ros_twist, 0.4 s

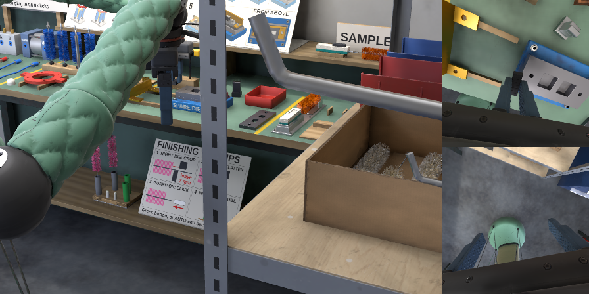R 586 -259 305, 0 0 -100, 0 -100 0, 110. L 610 666 83, 0 0 -100, 92 -40 0, 14. Base. Camera 599 -1481 726, 7 92 -38, 100 -8 -1

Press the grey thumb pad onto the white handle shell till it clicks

right_twist: {linear: {x: 0.001, y: 0.000, z: 0.000}, angular: {x: 0.00, y: 0.00, z: 0.00}}
right_gripper: {position: 0.110}
left_twist: {linear: {x: 0.198, y: -0.133, z: 0.002}, angular: {x: -0.01, y: 0.00, z: -0.10}}
left_gripper: {position: 0.000}
cmd_vel: {linear: {x: 0.000, y: 0.000}, angular: {z: 0.002}}
